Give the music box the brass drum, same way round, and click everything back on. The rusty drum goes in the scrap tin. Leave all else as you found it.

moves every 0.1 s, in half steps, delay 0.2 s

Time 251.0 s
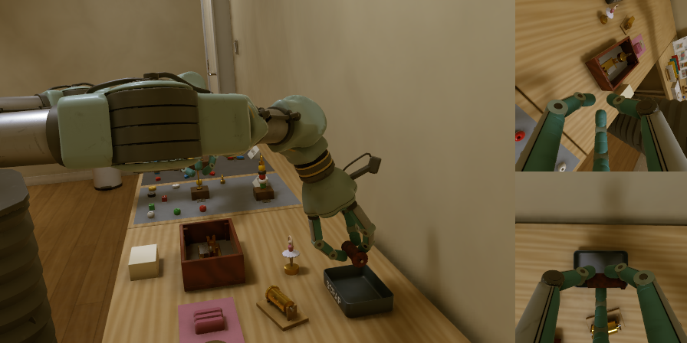C516 R535589432539592508472520406023t500482645i515506644m479512646e470521372 L460573519512574434514433427020t500518647i516491646m484491647e383535547

hold
R496496499
hold
Ri494501498
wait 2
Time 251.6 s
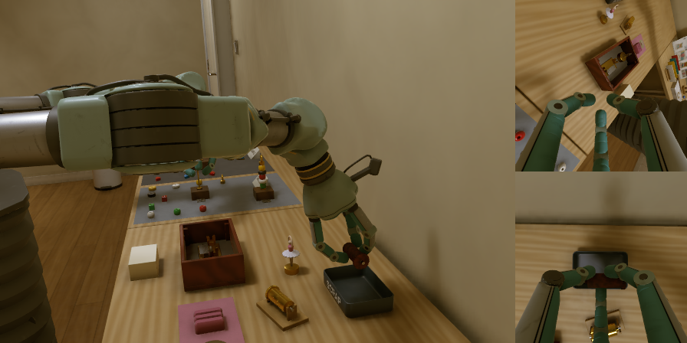C516 R536589432540591508472521406023t500482645i514506644m479512646e470521372 L460573519512574434514433427020t500518647i516491646m484491647e383535547

hold
hold
R496496501
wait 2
R501510504i494501498m510493495
R509526508
R515544509498502500500
R518554511
R521560510
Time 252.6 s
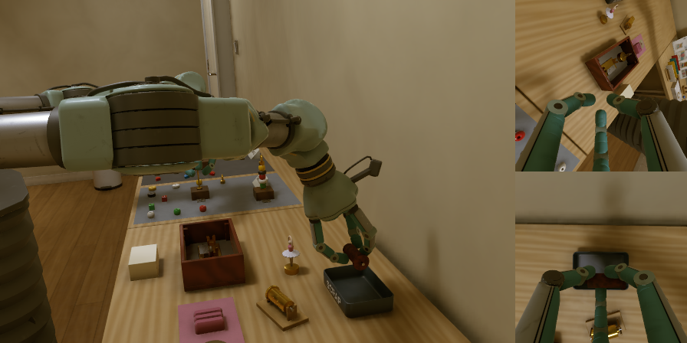C516 R536590433540591508472521406023t500482645i514506644m479511646e470522373 L460573519512574434514433427020t500518647i516491646m484491647e383535547

R521556508
R517546505
R512532502
R508518501
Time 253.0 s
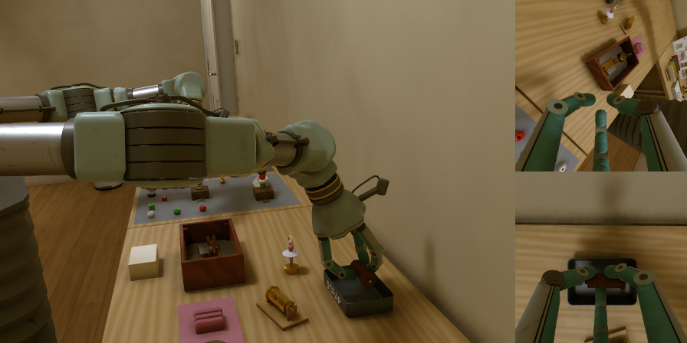C516 R540601435540592507471520406023t500482645i514506644m479511646e470529380 L460573519512574434514433427020t500518647i516491646m484491647e383535547

R502510500
hold
R498502500
hold
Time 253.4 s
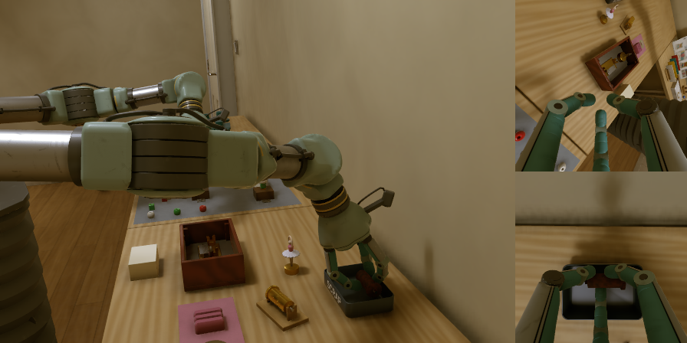C516 R542604435540591507471520406023t500482645i514506644m479512646e470531381 L460573519512574434514433427020t500518647i516491646m484491647e383535547

hold
hold
R496498499500500500500
hold
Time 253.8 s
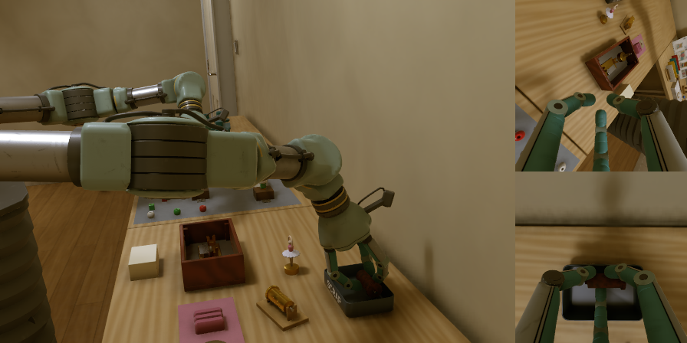C516 R542604435540591508471520406023t500482645i514506644m479512646e470531381 L460573519512574434514433427020t500518647i516491646m484491647e383535547

Ri494502498
hold
R496496499i495499498m511494496
hold
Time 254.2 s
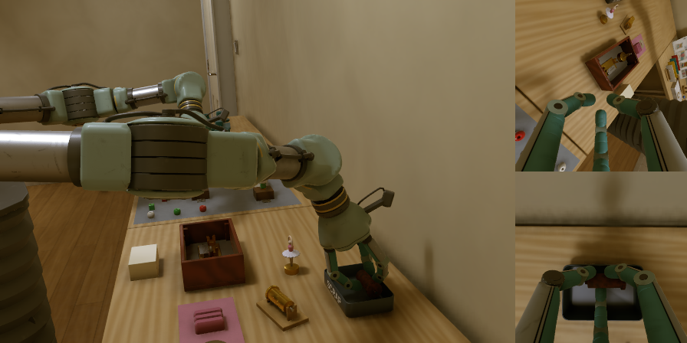C516 R542604435540591508471521406023t500482645i514506644m479512646e470531381 L460573519512574434514433427020t500518647i516491646m484491647e383535547

hold
hold
Rt500502499i496500498m508496497
Rt500501500i499500500m502499500
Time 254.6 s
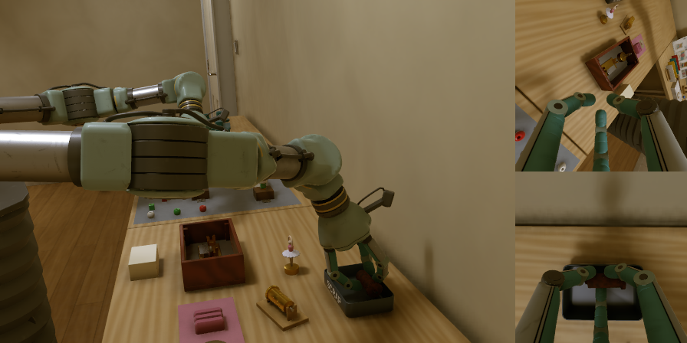C516 R542604435540591508471520406023t500482645i514506644m479512647e470531381 L460573519512574434514433427020t500518647i516491646m484491647e383535547

Rt500499500i501501500m499500500
Rt500497500i502502500m498501500
Ri502502500m498501499
Rt500497500i503502500
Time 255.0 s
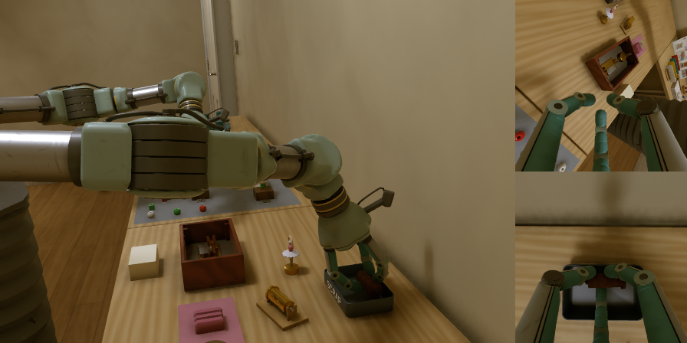C516 R542604435540591508471520406025t500482645i515506644m477513647e470531381 L460573519512574434514433427020t500518647i516491646m484491647e383535547

R496494499i503502501m501499500
R488482498m501499500
R483464495i502501501
R477440494t500498501i502502501
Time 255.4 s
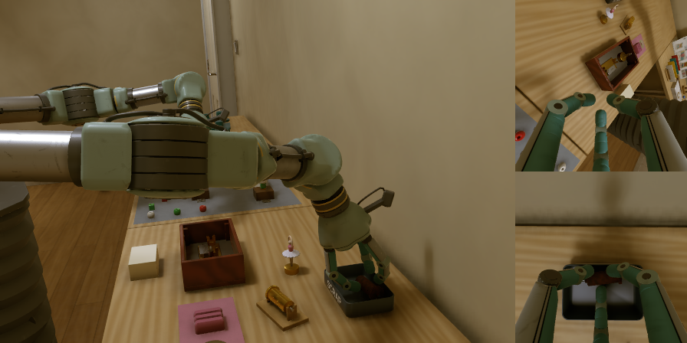C516 R542604435540591508471520406030t500479645i518508645m477513647e470531381 L460573519512574434514433427020t500518647i516491646m484491647e383535547

R477420494498498500500t500497502i503503501
R473408493494484501500
R471410491486466502500t500498501i502502501
R463434490477446502500
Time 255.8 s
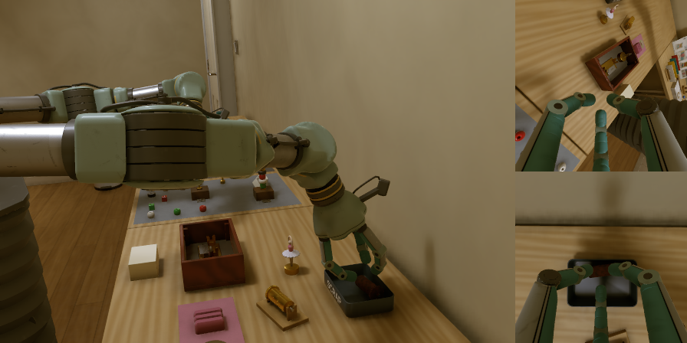C516 R539595434540591508472520406033t500476646i520511646m477513647e470524376 L460573519512574434514433427020t500518647i516491646m484491647e383535547

R458462487471430501500t500499500
R452484486469420503500i500501500
R450494483467416502500
R450496483467414500500
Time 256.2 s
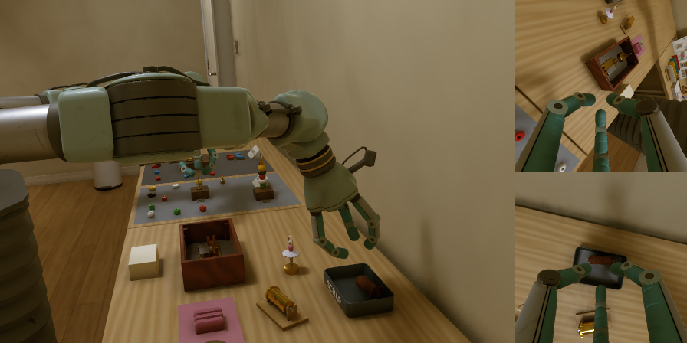C516 R535586433538592508495511401035t500475647i522512646m477513647e470518373 L460573519512574434514433427020t500518647i516491646m484491647e383535547

R450496483469414501500
R452496486471414501500
R452496484471414501500
R452498486471412501500
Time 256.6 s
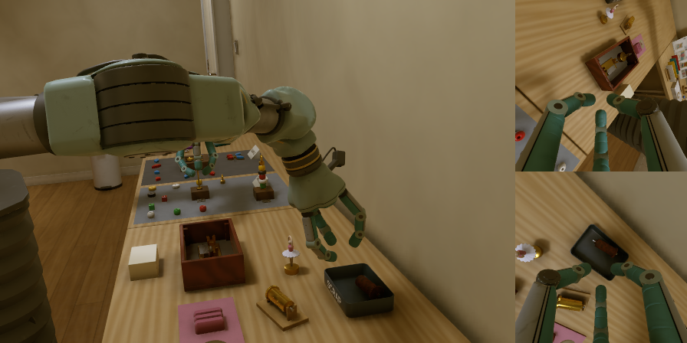C516 R526586430533594508545492411035t500475647i522513646m477513647e468514367 L460573519512574434514433427020t500518647i516491646m484491647e383535547

R450498483473412501500
R450498485473412501500
R450496485475412502500
R450496485476412500500
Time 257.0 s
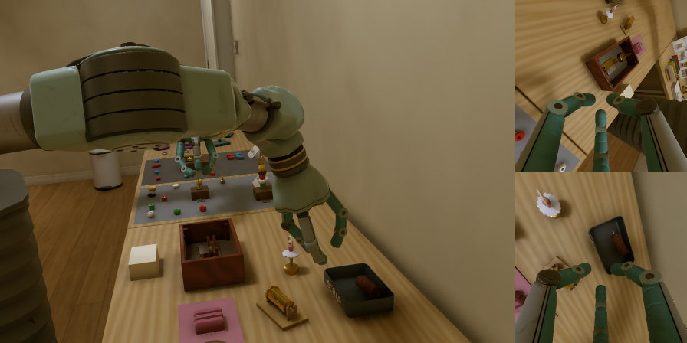C516 R519586428529595509580481443035t500475647i522513646m477513647e467511362 L460573519512574434514433427020t500518647i516491646m484491647e383535547

R452496484478410500500
R452496486480410501500
R452498484480412501500
R452506484482414501500
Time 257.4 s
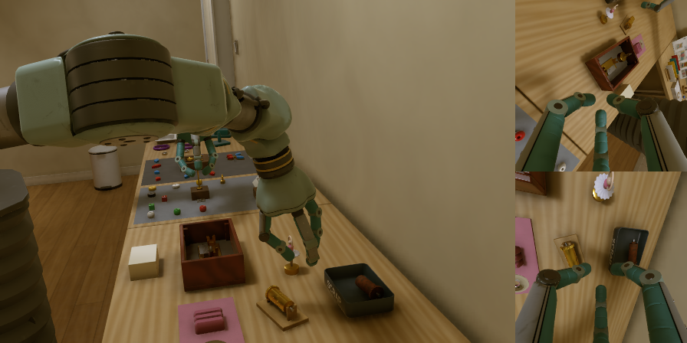C516 R511586425524597509597477490035t500475647i522513646m477513647e466509359 L460573519512574434514433427020t500518647i516491646m484491647e383535547

R456516486484422499500
R467526490488442500500
R481530495
R490528496496484501500
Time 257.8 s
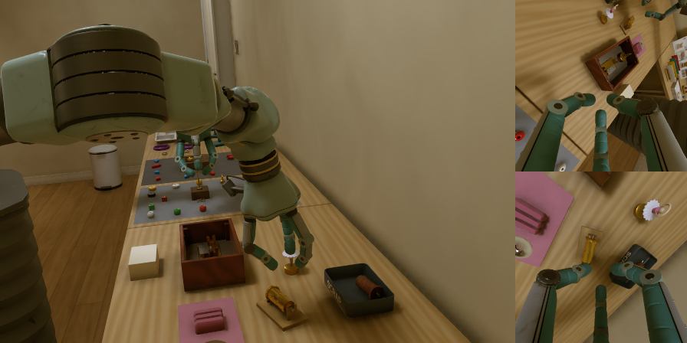C516 R505587423520597510592478531035t500475647i522513646m477513647e465508356 L460573519512574434514433427020t500518647i516491646m484491647e383535547

R494518499
R496510501
hold
hold
